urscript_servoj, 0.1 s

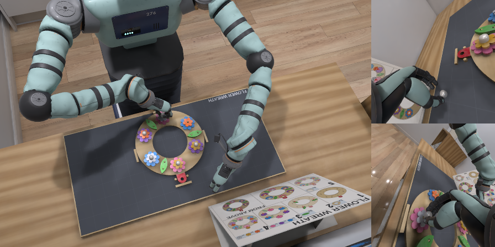R joints 90 47 -97 131 53 -57 80, 348 1 69, 0 0 -100, 50 87 0, 9, tips 12 27 105, 20 49 106, 5 48 105. L joints 73 40 -63 66 95 -54 6, 646 113 50, 0 0 -100, -71 71 0, 26, tips 12 -20 105, 20 -59 105, 5 -59 105. Torso joints 227. Base. Camera 848 -120 1128, -38 17 -91, 30 95 5
servoj([1.5794, 0.8155, -1.6889, 2.2937, 0.9271, -0.9878, 1.3962]) # right
rq_move(227) # right
set_thumb([0.012, 0.027, 0.105]) # right
set_index([0.020, 0.049, 0.106]) # right
set_middle([0.005, 0.048, 0.105]) # right
servoj([1.2698, 0.6926, -1.1054, 1.1432, 1.6563, -0.9497, 0.0993]) # left
rq_move(172) # left
set_thumb([0.012, -0.020, 0.105]) # left
set_index([0.020, -0.059, 0.105]) # left
set_middle([0.005, -0.059, 0.105]) # left
set_torso([0.227])
set_base([0.000, 0.000, 0.0000])

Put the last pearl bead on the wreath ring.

servoj([1.5757, 0.8166, -1.6897, 2.2923, 0.9229, -0.9855, 1.3938]) # right
rq_move(255) # right
set_thumb([0.014, 0.036, 0.102]) # right
set_index([0.019, 0.044, 0.104]) # right
set_middle([0.005, 0.045, 0.103]) # right
servoj([1.2656, 0.6886, -1.1066, 1.1412, 1.6498, -0.9439, 0.0986]) # left
set_thumb([0.013, -0.019, 0.105]) # left
set_base([0.000, 0.000, 0.0002])
